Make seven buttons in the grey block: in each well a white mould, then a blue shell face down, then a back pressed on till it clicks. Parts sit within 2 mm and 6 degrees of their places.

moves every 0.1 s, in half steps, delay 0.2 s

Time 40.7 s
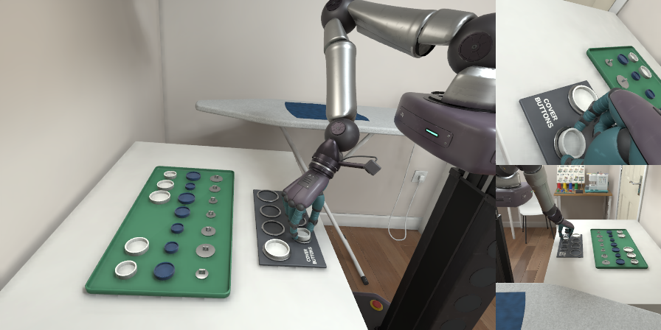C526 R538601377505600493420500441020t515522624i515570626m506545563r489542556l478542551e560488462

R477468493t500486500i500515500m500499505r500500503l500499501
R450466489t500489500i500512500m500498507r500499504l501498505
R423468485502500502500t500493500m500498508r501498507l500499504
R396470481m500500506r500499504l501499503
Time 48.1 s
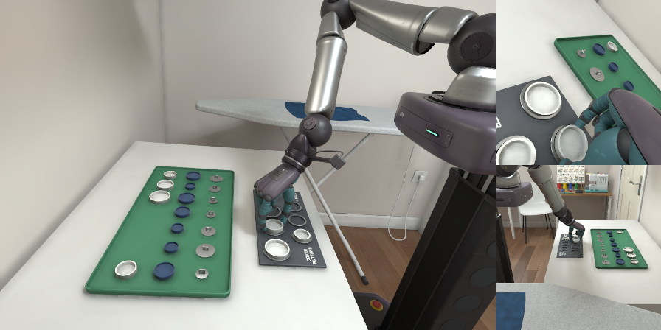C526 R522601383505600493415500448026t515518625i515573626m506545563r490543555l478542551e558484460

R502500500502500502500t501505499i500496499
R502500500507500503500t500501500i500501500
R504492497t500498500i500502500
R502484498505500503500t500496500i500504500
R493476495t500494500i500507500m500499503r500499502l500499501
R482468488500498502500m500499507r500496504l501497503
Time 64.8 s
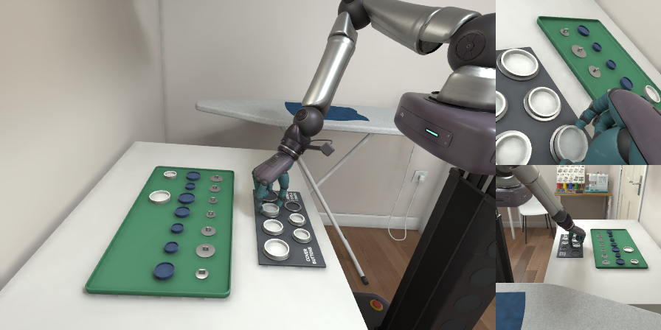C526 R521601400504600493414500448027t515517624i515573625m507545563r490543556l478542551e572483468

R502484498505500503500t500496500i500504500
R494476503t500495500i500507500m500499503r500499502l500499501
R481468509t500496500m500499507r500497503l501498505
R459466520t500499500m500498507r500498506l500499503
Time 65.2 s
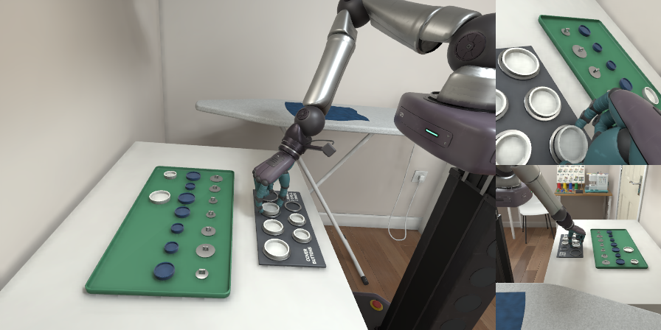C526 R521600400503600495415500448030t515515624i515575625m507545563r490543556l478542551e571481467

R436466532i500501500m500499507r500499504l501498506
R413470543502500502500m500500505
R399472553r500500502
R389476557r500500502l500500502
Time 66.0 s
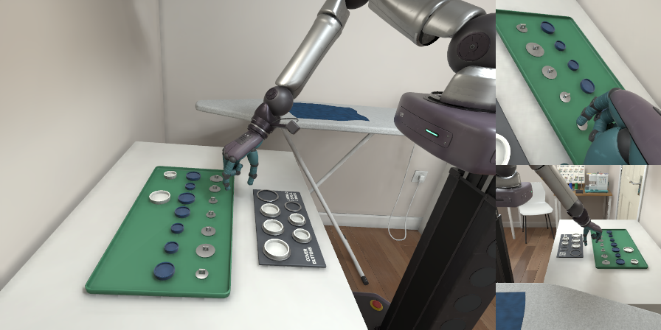C526 R498592412502600497415500448034t515512624i515581625m507543573r490541563l478539559e564470460

R384494562502500502500
R384496562e444532464
R383500560503500504500
R383506560
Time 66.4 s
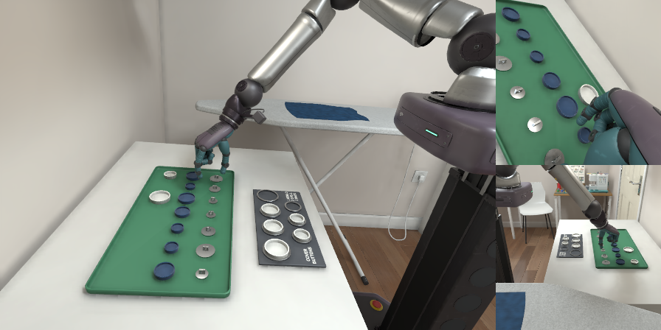C526 R479591422502600498415500448034t515512624i515581625m507543574r490541565l479539560e556473455

R389510557503500504500
R404514551
R421518540
R448518528502502502500
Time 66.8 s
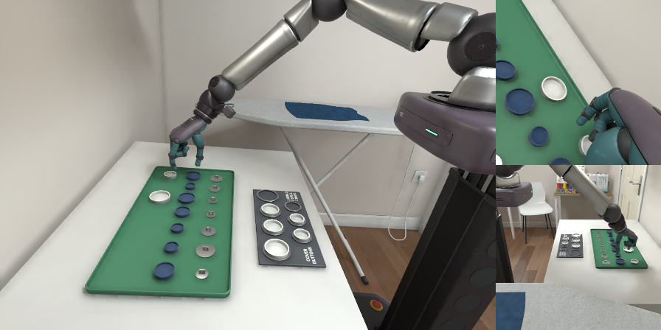C526 R459592432501600498415500448034t515512624i515581625m507543574r490541566l479539560e547481449

R470518517
R487512508
hold
hold
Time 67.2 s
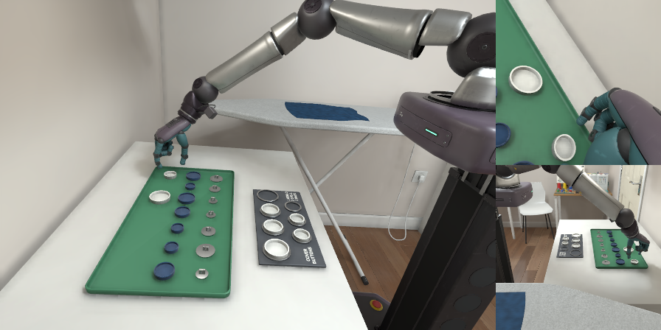C526 R449595438501600499415500448034t515512624i515581625m507543574r490541566l479539560e541491445

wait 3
R502498498
R502496498
hold
R502496498
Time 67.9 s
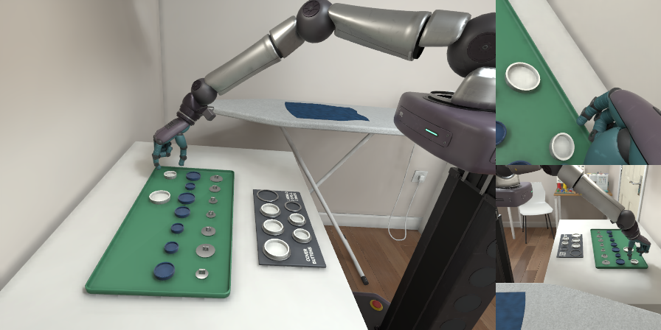C526 R448596438500600500414500448034t515512624i515581625m507543574r490541566l479539560e541492444

hold
hold
R502518498t500505500i500495500
R502536500
R502544498t500505500i500495500
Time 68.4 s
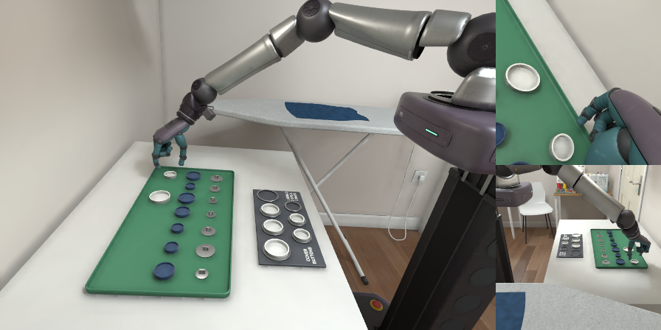C526 R448595438500600500414500448034t515513624i515581625m507543574r490541566l479539560e541492444

R502538500t500504500i500495500
Rt500504500i500495500
R504512499t500504500i500495500
R502502500t500504500i500495500
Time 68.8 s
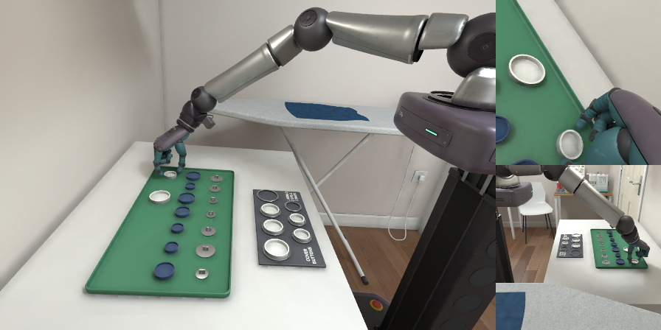C526 R448602438500600499414500448025t515518624i515574625m507543574r490541566l479539560e540497444

Rt500504500i500495500
Rt500505500i500499500
Rt500503499i500497499l500500499
Rt500507498i501493498m500500498r500500498l500500498
Rt500508498i501491498m500500497r500500497l501500497
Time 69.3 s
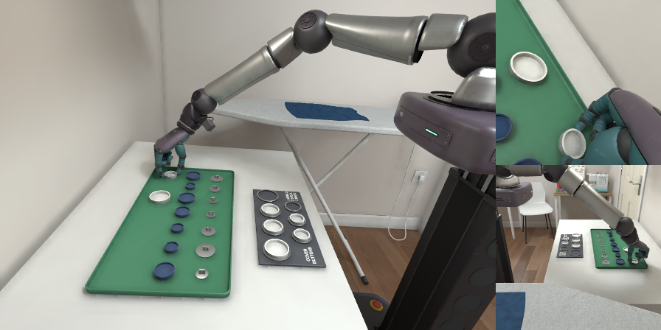C526 R448603438500600500414500448020t515522625i515571626m507543574r490541566l479539560e540499444

Ri501491498m500500497
Rm500500497r500500497l501500497
R502490498m500500497r500500497
R502478498t501508499m500500497l500500498
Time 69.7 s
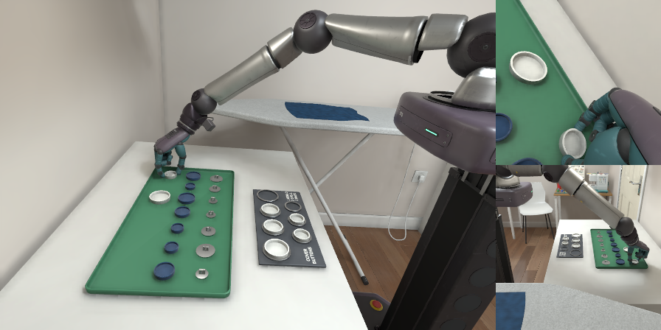C526 R448603438500600500414500448019t515522624i515569625m507543571r490540563l479539557e540499444

R514464496m500500497r500500497l500500498
R533456489
R564456478498500498500i501492499m500500497r500501497l500501498
R594458468
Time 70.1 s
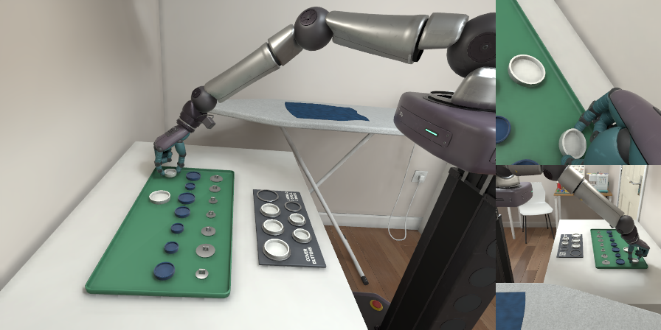C526 R448600438500600500414500448019t515522624i515569625m507543568r490540560l479539555e540496444

R617464460497500496500m500500497l500501498
R631470454495498497500
R634474452m500501498r499501499l500501499
R638480451495498497500
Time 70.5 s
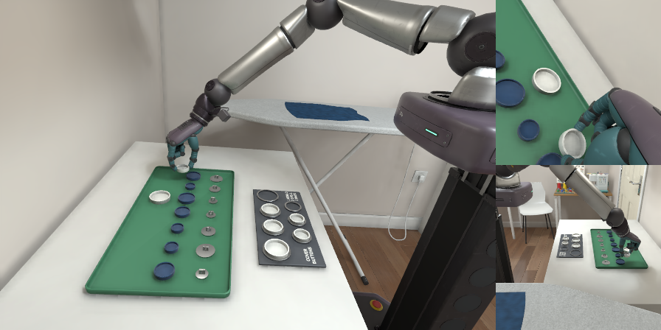C526 R461594434501600499414500448019t515522624i515569625m507543565r490541557l479540553e548482450

R638482451495500497500
R638484451495500497500m500501500r500501499l500501499
R636486451495500497500
R636488451495500497500
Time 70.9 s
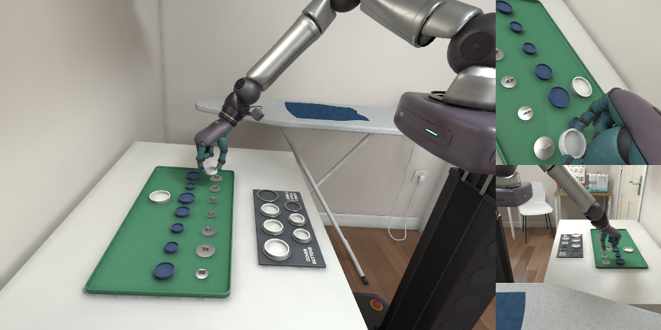C526 R483590426502600497415500448019t515522624i515569625m507544563r490542557l478541552e560472458

R636492451495500497500
R639494453495500497500
R637496453
R634498452495498497500
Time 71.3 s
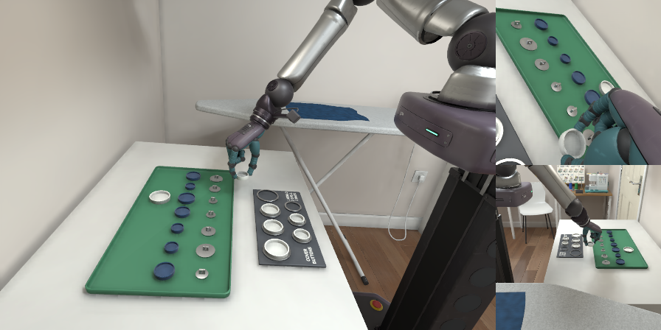C526 R505588418503600494414500448020t515522624i515569625m507545563r490543556l478542551e573468464

R623504456
R606508462
R581512472498500498500
R554514480
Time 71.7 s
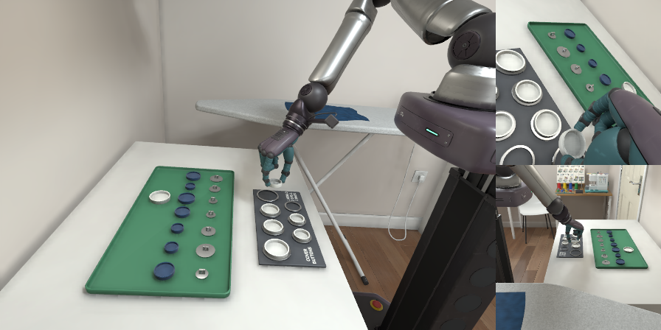C526 R526588410505600492415500448020t515522624i515569625m507545563r490543556l478542551e585468469

R530514487
hold
hold
hold
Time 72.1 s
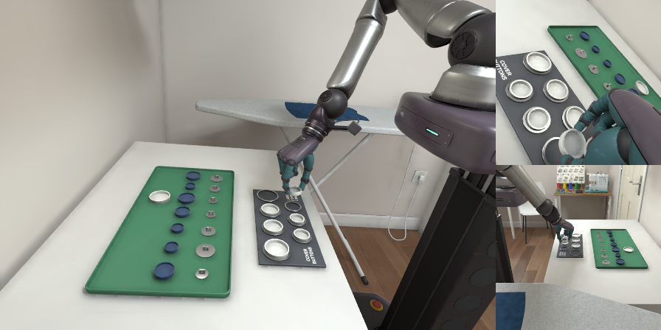C526 R537591406505599491414500448020t515522624i515569625m507545563r490543556l478542551e591472472

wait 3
R502500500
hold
hold
R502524500
R502546500
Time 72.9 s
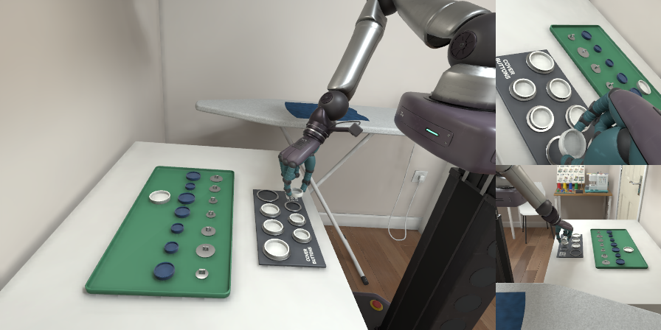C526 R538591406505599491415500448020t515522624i515569625m507545563r490543556l478542551e591472472

R500554500e501564518
R500546502e502556514
R500532500e501536510
R500520500t499508498
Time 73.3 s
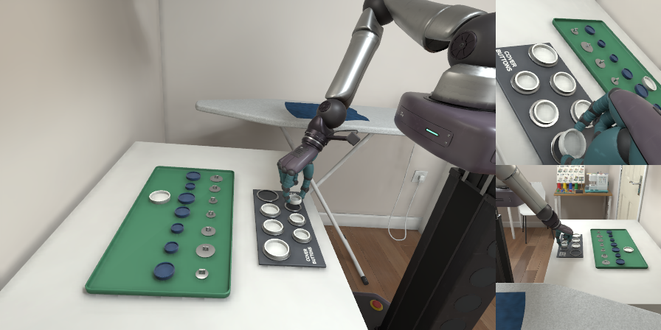C526 R538598406506599491415500448020t515522624i515569625m507545563r490543556l478542551e591478474

R500510500
hold
R502502500
hold
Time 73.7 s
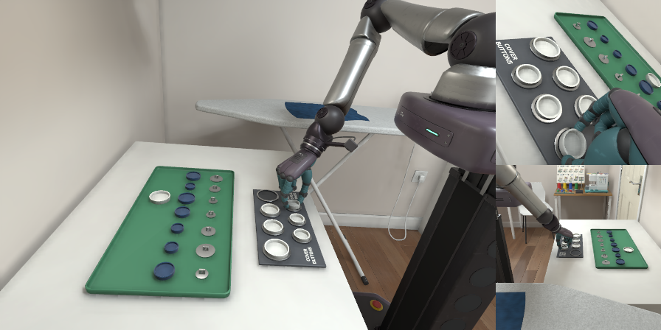C526 R537601407506599491415500448020t514523624i515569625m507545563r490543556l478542551e591483475

hold
R502500500502500502500t501506499i501493498
R502500500507500503500t500502500i500498500
R502492498t500499500i500501500
R500484498t500497500i500503500
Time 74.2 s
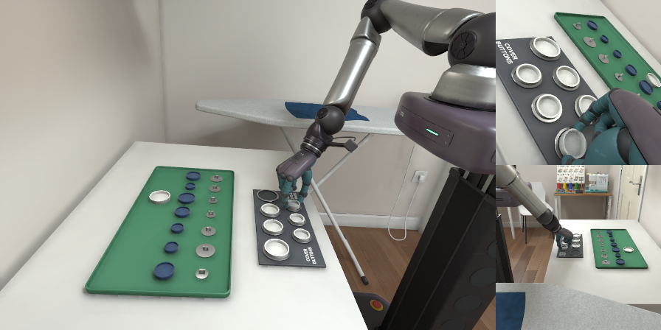C526 R537601407505599491415500448020t514523624i515570625m507545563r490543556l478542551e591484475

R490476498502500502500t500495500i500505500
R476470500t500483500i500518500m500499505r500500503l500498504
R449466499t500486500i500516500m500499506r500499504l500499503
R423466499502500502500i500511500m500500506r500498507l501498506
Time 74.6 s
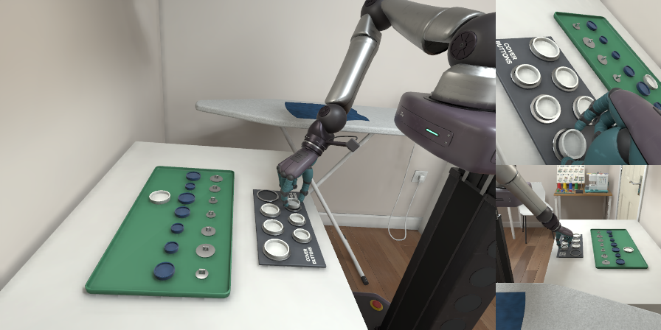C526 R537599407504600494415500448024t514520624i515573625m507545563r490543556l478542551e590481474

R394470497t501497500m499500506r500499504
R376472498502500502500m499499505r500500504l500500503
R364478496502500502500m500499504r500500502l500500502
R360480496r500500502l500500502
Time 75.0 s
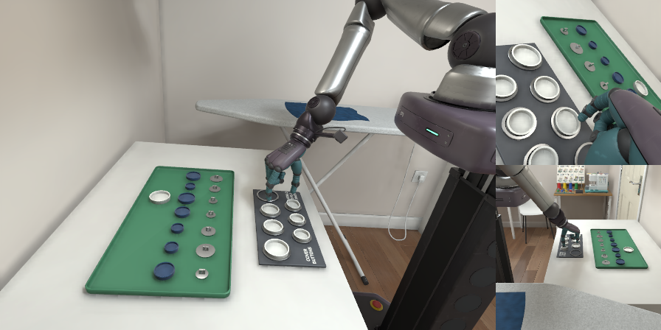C526 R526594407503600495415500448045t514506624i515588626m507544570r490541562l478540556e581475470

R358484497503500504500m500500501r500500502l501499502
R358488499503500504500r500500502
R358492499503500504500r500499501
R358494499503500504500r500499501
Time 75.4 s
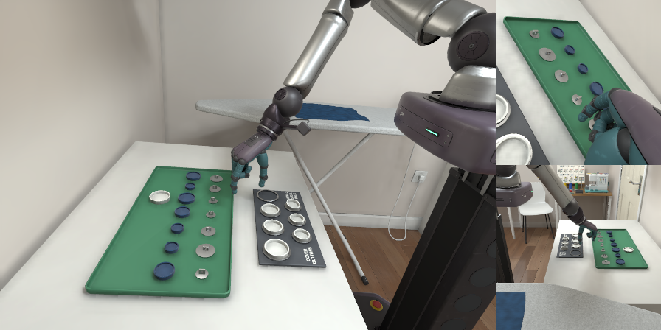C526 R504591407503600496415501448045t515506624i515588626m506543574r490541565l478539559e565469460

R358496497
R360500496505500503500e417518419
R362504498
R366508498
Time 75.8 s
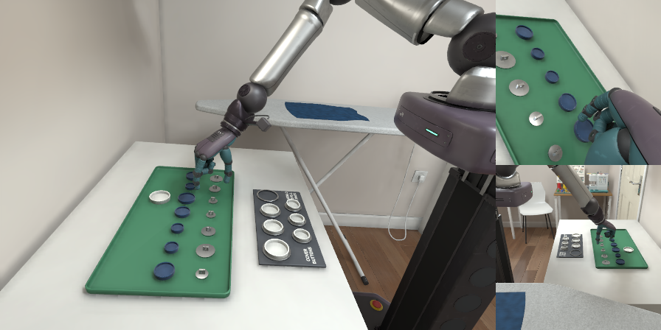C526 R477591407502600497415500448045t515506624i515588626m506543574r490540566l479539559e548471446

R382512497503500504500
R405518498
R435520499
R462518502
